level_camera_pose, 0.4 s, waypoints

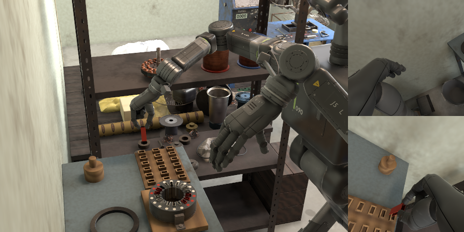R -114 818 1338, 3 100 -6, -100 3 -7, 4, tips 15 33 124, 16 60 125, 6 44 67, -10 40 59, -21 40 53. L 136 531 754, 0 100 0, 94 0 34, 96, tips 15 12 123, 21 -106 124, 4 -106 125, -13 -107 122, -28 -104 102. Camera 964, 0 50 86, 100 0 0
R472704585503600494400503493004t500500500i500500500m500500500r500500500l500500500 L534633439500600500594500534096t500500500i500500500m500500500r500500500l500500500

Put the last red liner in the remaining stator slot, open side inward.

R482704555503597477407511535000t500509497i501492497m500501496r500501498l500501498 L534633438500600500594500534096
